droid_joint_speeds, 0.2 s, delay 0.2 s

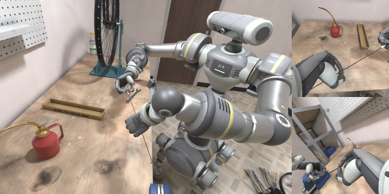R joints 58 72 -49 125 -143 27 -60, 603 -172 1094, 34 88 -34, 93 -36 0, 0, tips 14 32 91, 16 46 92, 5 36 62, -9 34 55, -18 33 50. L joints 95 15 -69 66 94 -79 38, 645 -54 1045, -59 -32 -74, -79 42 45, 0, tips 15 -33 90, 17 -43 92, 5 -37 57, -8 -34 51, -18 -34 47. Torso joints 224. Camera 938 215 1413, -64 -55 -54, -71 69 13

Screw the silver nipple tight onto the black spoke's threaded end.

[0.00, 0.00, 0.00, 0.00, 0.00, 0.00, 0.00, 1.00, 0.005, 0.011, -0.002, 0.001, -0.008, 0.002, 0.000, 0.000, -0.007, 0.000, 0.000, 0.000, 0.004, 0.000, -0.006, 0.00, 0.00, 0.00, 0.00, 0.00, 0.00, 0.00, 1.00, 0.000, 0.000, 0.000, 0.000, 0.000, 0.000, 0.000, 0.000, 0.000, 0.000, 0.000, 0.000, 0.000, 0.000, 0.000, 0.000]
